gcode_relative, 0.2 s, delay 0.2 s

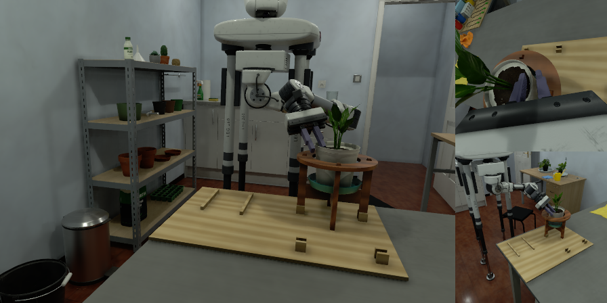R 652 257 219, 66 42 -63, 37 -90 -21, 20. Camera 1553 271 390, -93 -28 -22, -29 96 2

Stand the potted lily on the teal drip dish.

G91 G1 X-7.7 Y-5.0 Z8.1
